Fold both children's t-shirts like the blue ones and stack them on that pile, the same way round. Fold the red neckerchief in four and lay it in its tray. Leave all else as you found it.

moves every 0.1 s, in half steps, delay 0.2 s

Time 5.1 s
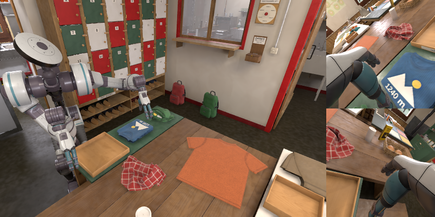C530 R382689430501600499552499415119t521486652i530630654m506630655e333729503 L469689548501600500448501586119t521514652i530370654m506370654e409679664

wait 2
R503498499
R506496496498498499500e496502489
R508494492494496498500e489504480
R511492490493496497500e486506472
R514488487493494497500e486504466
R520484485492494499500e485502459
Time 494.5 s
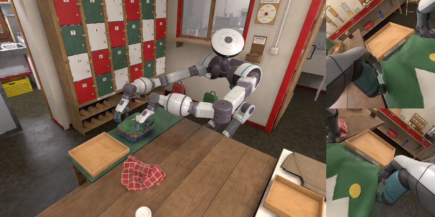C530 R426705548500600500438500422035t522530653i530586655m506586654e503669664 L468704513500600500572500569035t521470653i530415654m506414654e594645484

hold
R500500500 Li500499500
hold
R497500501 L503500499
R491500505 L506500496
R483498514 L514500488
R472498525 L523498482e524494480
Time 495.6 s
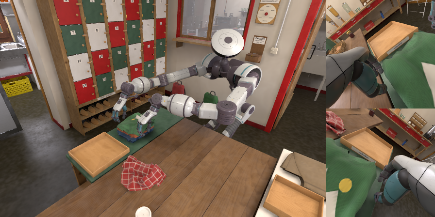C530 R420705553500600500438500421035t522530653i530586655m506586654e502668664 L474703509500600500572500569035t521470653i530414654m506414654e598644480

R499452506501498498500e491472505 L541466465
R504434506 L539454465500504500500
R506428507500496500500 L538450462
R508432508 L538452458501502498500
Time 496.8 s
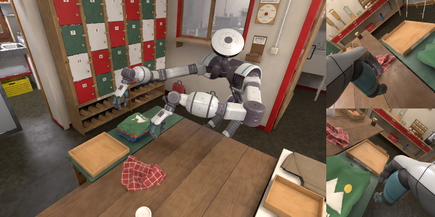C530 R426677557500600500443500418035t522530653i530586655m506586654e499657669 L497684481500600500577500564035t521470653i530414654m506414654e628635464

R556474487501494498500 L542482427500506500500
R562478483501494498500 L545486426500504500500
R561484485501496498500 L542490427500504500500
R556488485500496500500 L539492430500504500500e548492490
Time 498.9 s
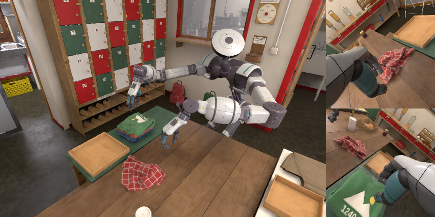C530 R454668542501600500453500412035t522530653i530586655m506586654e498658665 L515678450500600500581500558035t521470653i530414654m506414654e651633458

L445502548500510500500 B500500522
L442500549500510500500e447496512 B500500523
L439500550500510500500 B500500524
L439498550499510502500 B500500524
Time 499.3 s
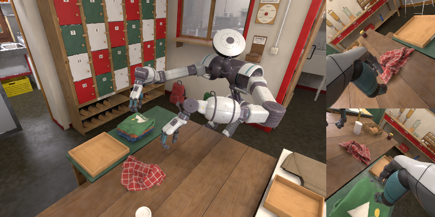C530 R460668529501600500458500409035t522530653i530586655m506586654e496657655 L515678451500600500581500558035t521470653i530414654m506414654e651633460

L440502553499510502500 B500500524
L441500551500508500500e444500515 B500500524
L442500549500508500500e444496515 B500500523
L443500547500510500500e448498515 B500500522
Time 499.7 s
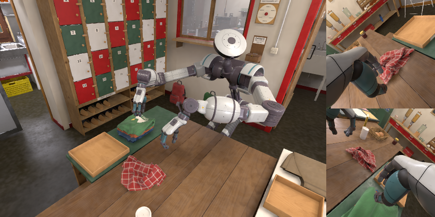C530 R467668517501600500464500407035t522530653i530586655m506586654e495657644 L515678450500600500582500558035t521470653i530414654m506414654e651633462

L448502545500510500500e455500513 B500500521
L451500542499508502500e458500512 B500500520
L456500537499506502500e460500511 B500500518
L459500535502506501500e465500511 B500500516
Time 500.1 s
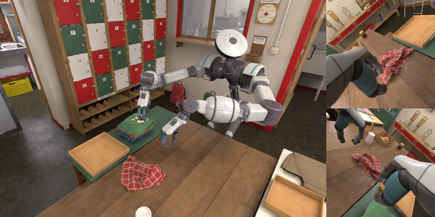C530 R476668503501600500471500404035t522530653i530586655m506586654e495657633 L515678451501600500582499558035t521470653i530414654m506414654e651632464

L464498528500506500500 B500500514
L470498524500504500500 B500500512
L478500521500504500500 B500500509
L483500514 B500500507
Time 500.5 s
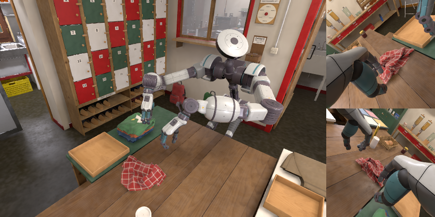C530 R482668494501600500476500403035t522530653i530586655m506586654e495657624 L515678450500600500581500558035t521470653i530414654m506414654e651632466

L491500507
hold
hold
L500500500
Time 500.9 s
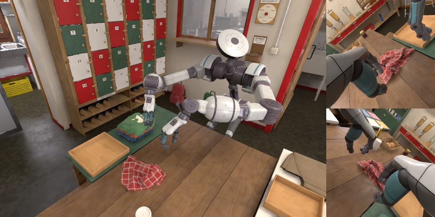C530 R486668490501600500478500403035t522530653i530586655m506586654e495657621 L515678450500600500581500558035t521470653i530414654m506414654e651633467

hold
hold
R495506496500502500500 L500504496
R489514491500504500500 L498510490
R477528482500508500500 L493520480500498500500
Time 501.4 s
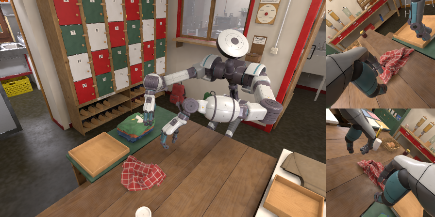C530 R485668490501600500478500403035t522530653i530586655m506586654e495657621 L515678451500600500581500558035t521470653i530414654m506414654e651633467

R468538473500512500500 L491528470
R460550467500516500500 L488536462500498500500
R453556462499516502500 L488540458500496500500
R451558462499518502500 L486542457
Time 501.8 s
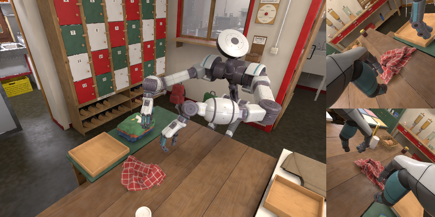C530 R482672488501600500474500404035t522530653i530586655m506586654e496659618 L514681448500600500581500559035t521470653i530414654m506414654e650635467

R451558462499518502500 L489542456499496502500
R452558460499518502500 L489542456e480514507
R452560460499518502500 L489542456497498501500
R451558462498518504500 L486540457497496501500
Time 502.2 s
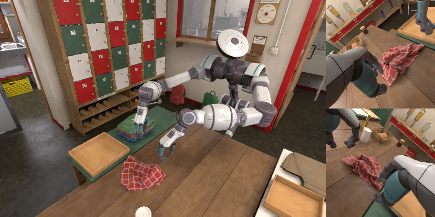C530 R471685479501600500460501408035t522530653i530586655m506586654e500662611 L511690437501600501579499561035t521470653i530414654m506414654e646639469

R453558462500518504500e520500459 L488540458
R456552466498516504500 L488536462499498502500
R463544469499514502500 L491532466499498502500
R475532478499510502500 L493522475
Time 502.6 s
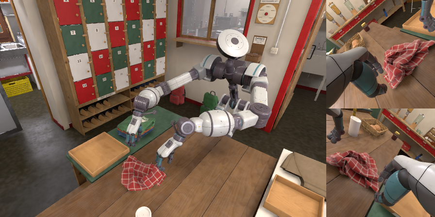C530 R462695472501600500450501413035t522530653i530586655m506586654e504663602 L509698429500600500578500562035t521470653i530414654m506414654e641642471

R484518487498506504500 L496514485498498499500
R492506494498504504500
hold
hold
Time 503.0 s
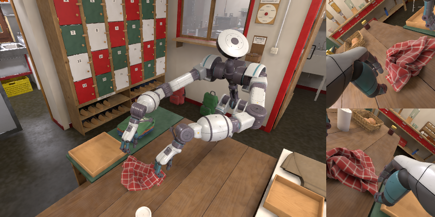C530 R455704465501600500443501418035t522530653i530586655m506586654e508663595 L507704422500600500577500563035t521470653i530414654m506414654e637645473

hold
R500502500
hold
R499500502
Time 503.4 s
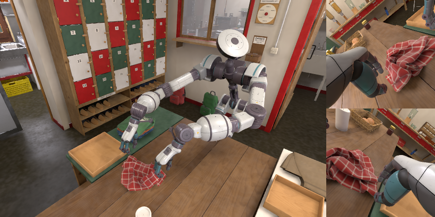C530 R455704465500600500442500419035t522530653i530586655m506586654e508663595 L507704423500600500577500564035t521470653i530414654m506414654e637645473

R499500502 L497500501
hold
hold
L500500500
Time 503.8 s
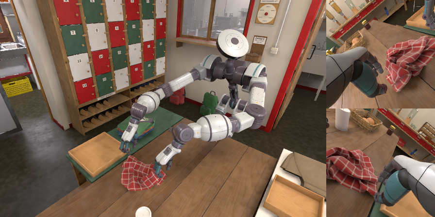C530 R454704466500600500442500419035t522530653i530586655m506586654e508663595 L507704423500600500577500564035t521470653i530414654m506414654e636645473

hold
R500502500t500502500i500497500m500497500 L501502498
R502504501t500503500i500498500m500499500 L502506496
R503510503t499500500i500499500 L504516495
R505516504500502500500t500501500i500499500 L506528492
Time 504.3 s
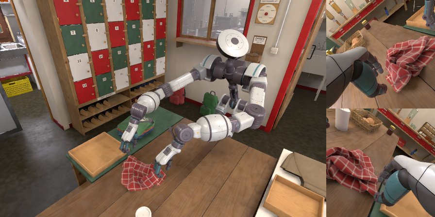C530 R454705466500600500442500419033t522531653i530584655m506584654e508663595 L506704422500600500577500564035t521470653i530414654m506414654e636645473

R505524504t500506499i500495499m500498500 L505538489502500501500
R504530502498502499500t500500501i500499500m500499500 L501546492e493516506
R502530501497502501500t500502500i500498500 L499546497503500499500
R502526501497504503500t500498501i500502501 L496540498502500496500
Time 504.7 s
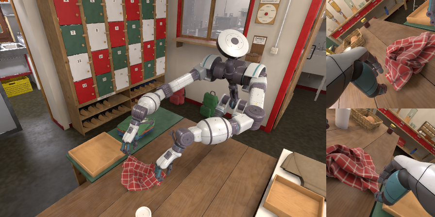C530 R455708466500600500441500419030t522533653i530582654m506584654e508665596 L507709421500600500577500564035t521470653i530414654m506414654e636648474

R501520503t500499500 L495532502502500496500
R501516503497502501500 L497522503
R500508500i500501500 L497512501
hold
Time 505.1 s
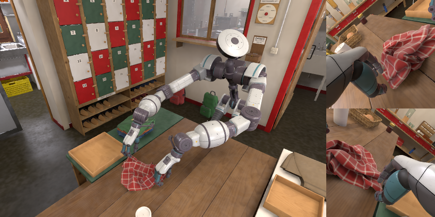C530 R456714467499600498439498421029t521533653i530582655m506583654e508668598 L506719421502600502577497563035t521470653i530414654m506414654e633651476

L500500500
hold
hold
hold
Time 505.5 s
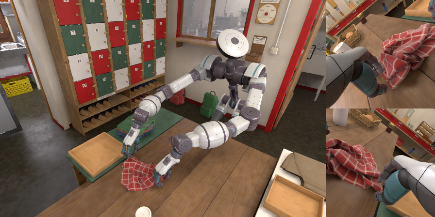C530 R456714466498600497439497421030t521533653i530583655m506583654e508669598 L506720421502600502577497564035t521470653i530414654m506414654e632652476

hold
R500498500
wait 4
L499506502
L497512503
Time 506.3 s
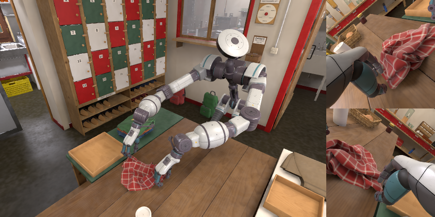C530 R456714466498600497439497421030t521533653i530583655m506583654e508669598 L506720421502600502577497564035t521470653i530414654m506414654e633652476

L497516503
L497512501
L500508500
L502508501501500498500
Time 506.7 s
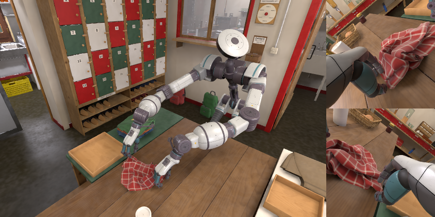C530 R456714466498600497439497421030t521533653i530583655m506583654e508669598 L506722421502600502577497564035t521470653i530414654m506414654e632653477

L502506501
L501506498i500500501
L501506494
L503506488
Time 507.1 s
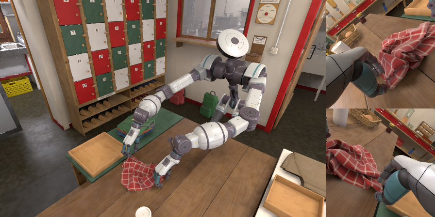C530 R456714467498600497439497421030t521533653i530583655m506583654e508669598 L506722421502600502577497564035t521470653i530414654m506414654e632653477

L503506484
L502506481
L500506480i501498500
L502506479
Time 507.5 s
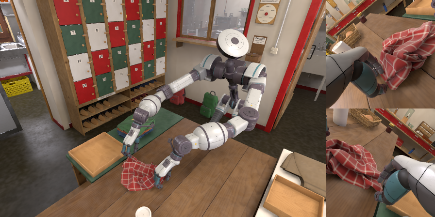C530 R456714467498600497439497421030t521533653i530583655m506583654e508669598 L506722419502600502577497563034t521470653i530416655m506414654e631653477

L502506479
L502506479
L502506481i499497501
L501506483
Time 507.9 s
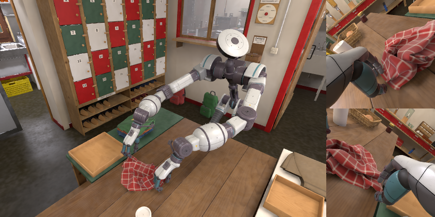C530 R456714467498600497439497421030t521533653i530583655m506583654e508669598 L506722415502600502577497563035t521470653i531416654m506414654e628653479

L501506487
L503506488i500497500
hold
Li500497500
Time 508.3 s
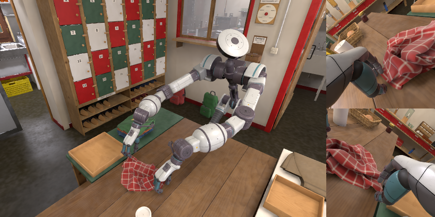C530 R456714467498600497439497421030t521533653i530583655m506583654e508669598 L506722412502600502577497563035t521470653i530415655m506414654e626653480

L501506498
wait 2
L500506500503498499500i500498501
L500504500503494497500
L497504501504490495500
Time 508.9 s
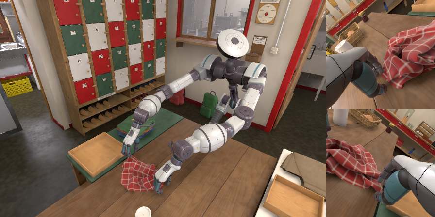C530 R456714467498600497439497421030t521533653i530583655m506583654e508669598 L506722411502600502577497563035t521470653i530414654m506414654e625653481

L497504501505486493500
L497504503506482492500
L497504503506478492500
L496504505503476493500
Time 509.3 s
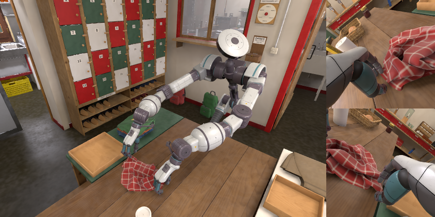C530 R456714467498600497439497421030t521533653i530583655m506583654e508669598 L506721411504600505573494568035t521470653i530414655m506414654e622652482

L498506504500476496500
L498506506499476497500
L498504504501476498500
L498504504501476498500
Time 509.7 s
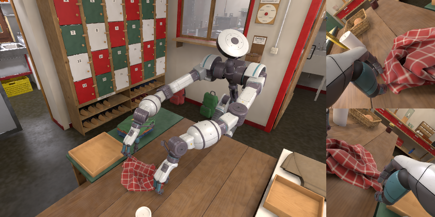C530 R456714467498600497439497421030t521533653i530583655m506583654e508669598 L505721412506599509561489579035t521470653i530414655m506414654e617650486

L498504506499476497500
L498504506498476499500
L498504506498476499500
L498504506498476499500i500499500
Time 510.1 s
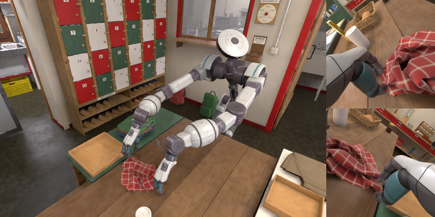C530 R456714467498600497439497421030t521533653i530583655m506583654e508669598 L505721413504599510544489589036t521470653i530414655m506414654e615650487

L496504505496476498500
L497504503496478500500
L497504503496480500500
L499504502498486499500
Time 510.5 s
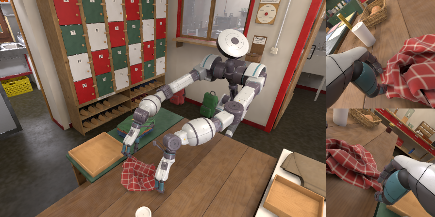C530 R456714467498600497439497421030t521533653i530583655m506583654e508669598 L504721414502600508528491596036t521470653i530414655m506414654e612650489

L499502502501492498500i500499500
L499502502
hold
Li499500500
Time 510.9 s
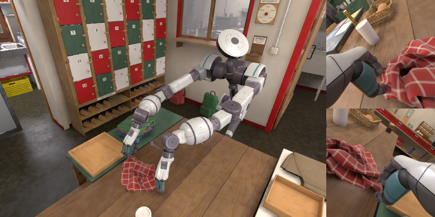C530 R456714467498600497439497421030t521533653i530583655m506583654e508669598 L504721414501600507520492598036t521470653i530414655m506414654e610650491

L500502500500500500500i500501500
hold
R500502500
R500512500 L500504500503500499500
R501524498 L501504498507500499500
R501530498 L499504497510500498500
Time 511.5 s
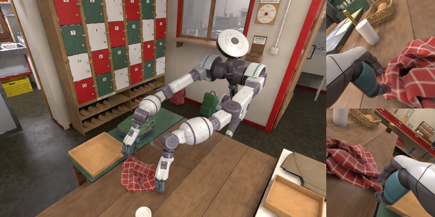C530 R456714466498600497439497421030t521533653i530583655m506583654e508669598 L504721415501600507520493598035t521470653i530414654m506414654e609650491

R500530500 L498504499510500498500
R500526500
R500522500 L500506500
R501516498
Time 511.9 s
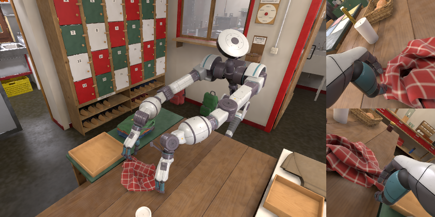C530 R456718466498600497439497421030t521533653i530583655m506583654e509671598 L504721414502599512520488597035t521470653i530415654m506414654e604649496

R498514499 Li500499501
hold
R498510499 L500508500
hold
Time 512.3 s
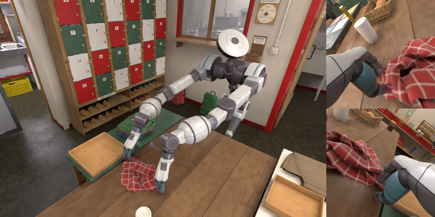C530 R456721466499600497439497421030t521533653i530583655m506583654e510672597 L504721414502599513520487597035t521470653i530415655m506414654e603648497

L500510500
R499508502
Li500498500
R498508499t501500500
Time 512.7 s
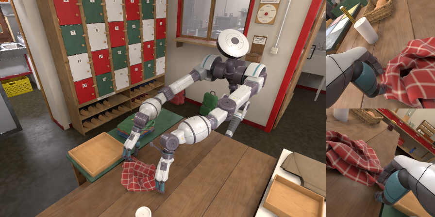C530 R456721466499600497439497421030t521533653i530583655m506583654e510672597 L504721414502599513520487597035t521470653i530415655m506414654e603648497

hold
L500508500
Li500498500
Rt501501500i500497499m500499500
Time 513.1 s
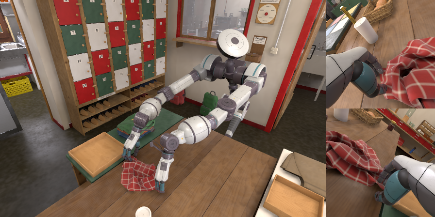C530 R456721466499600497439497421030t521533653i530583655m506583654e510672597 L504721414502599513520487597035t521470653i530415655m506414654e603649497

Rt501505500i500494499m500496500
Ri500495500 Li500497501
Rm500496500
R496508498t500505500i500497500m500496500
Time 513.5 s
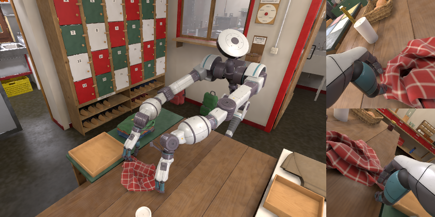C530 R456721466499600497439497421028t521533653i530580654m506582654e510672597 L504721414502599513520487597035t521470653i530415654m506414654e603648497

Rt500505500i500495500m500496500
Rt500505500i500495500m500496500 L500508500
Rt500506499i500495500m500496500
Rt500507499i500495500m500496500
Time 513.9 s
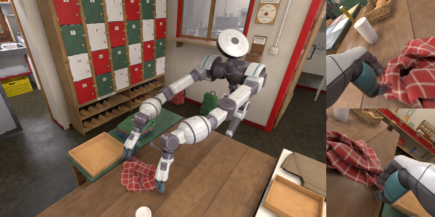C530 R456721466499600497439497421021t521536653i530577654m506578654e510672597 L504721414502599513520487597035t521470653i530415655m506414654e603648497

Ri500495500m500496500
Rt500505500i500495500m500495500
Rt500504500i500494500m500495500
Rt500505500i500494500m500495500
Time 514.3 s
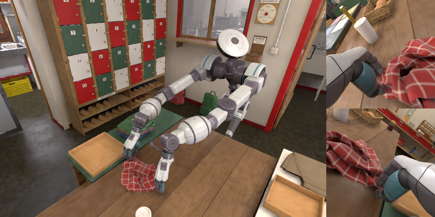C530 R456721466499600497439497421009t521542653i530570655m506572654e510672597 L504721414502599513520487597035t521470653i530415655m506414654e603648497

Rt500506500i500494499m500495500
R498510499t500506500i500495499m500495500
Rt500507499m500495500
R497510501m500495500
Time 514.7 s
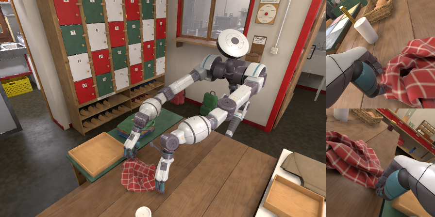C530 R456721466499600497439497421000t521544654i530564655m506566655e510672597 L504721414502599513520487597035t521470653i530415655m506414654e603648497

R497510501t501510497i500494498m500497499
Rt501516495i499490496m500496497
Rt502520494i499487495m500495497
hold
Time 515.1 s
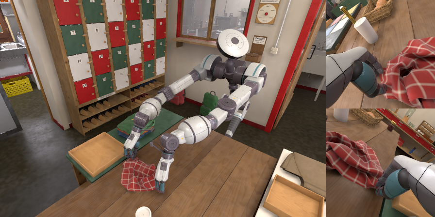C530 R456721466498600497439497421000t521545655i530563655m506563655e510672597 L504721414502599513520487597035t521470653i530415655m506414654e603648497

hold
R496508498
hold
hold
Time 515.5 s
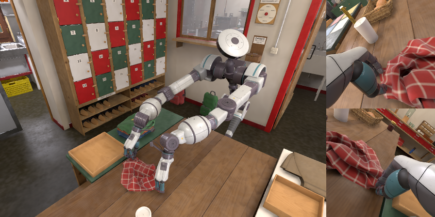C530 R456721466498600497439497421000t522546654i531564655m505563655e510672597 L504721414502599513520487597035t521470653i530415655m506414654e603648497

R496510498
hold
R496508498m501496498
hold
R496508498
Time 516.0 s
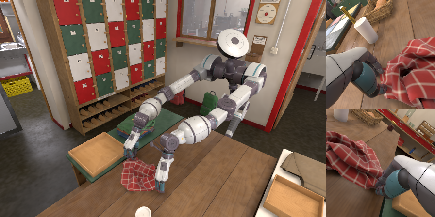C530 R456721466498600497439497421000t522546654i531564655m505562654e510672597 L504721414502599513520487597035t521470653i530415655m506414654e603649497

hold
hold
R498510499
hold
hold
R498508499 Li500497500
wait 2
R500502500
R503494503 Li500497501
R509478508503500499500
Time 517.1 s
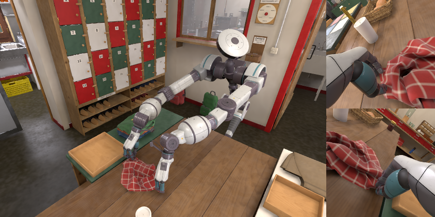C530 R455721466498600497439497421000t522546654i531564655m506562654e510672596 L504721414502599513520487597035t521470653i530414654m506414654e603649497

R516462513
R521454518503500499500
R525456522505500498500
R530460526 Li500496501
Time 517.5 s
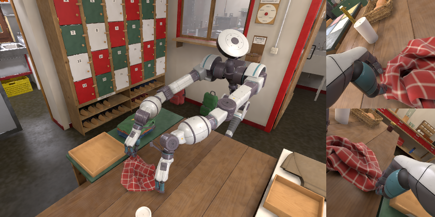C530 R458715468499600498439498421000t522547654i531564655m506562654e509671599 L504721414502599513520487597035t521470653i530415654m506414654e603648497

R534464528
R537470531
R538470534e481498540
R541472537
